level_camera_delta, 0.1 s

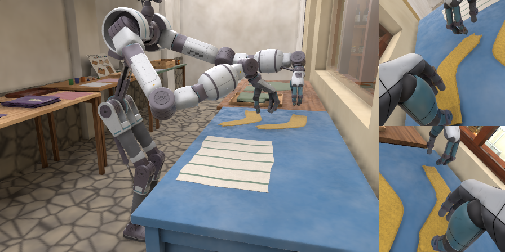R 378 359 1522, 0 100 0, 96 0 27, 45, tips 21 25 153, 30 91 155, 6 91 154. L 594 357 1707, 0 100 0, 15 0 99, 46, tips 21 -25 153, 30 -91 155, 6 -91 154. Base. Camera 1272, 0 28 96, 100 2 0

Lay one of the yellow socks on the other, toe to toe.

R501506499500500500501t500500500i500500500m500500500 L501505498500499500499t500500500i500500500m500500500 B500500500
